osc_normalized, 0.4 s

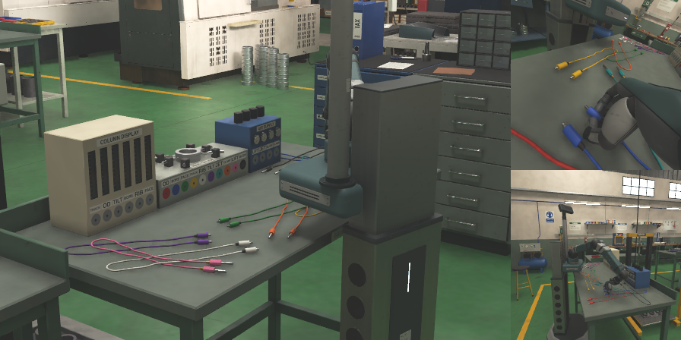R 382 -326 -4, -36 -14 -92, -36 93 0, 4, tips 18 32 107, 18 59 108, 6 44 74. Base. Camera -1358 1535 767, 73 -62 -28, -65 -76 0

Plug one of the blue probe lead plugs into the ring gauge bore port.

[0.000, 0.000, 0.000, 0.000, 0.000, 0.000, 1.00, 0.022, 0.128, -0.089, 0.033, -0.110, -0.093, 0.000, 0.000, -0.020, 0.000, 0.000, 0.000]
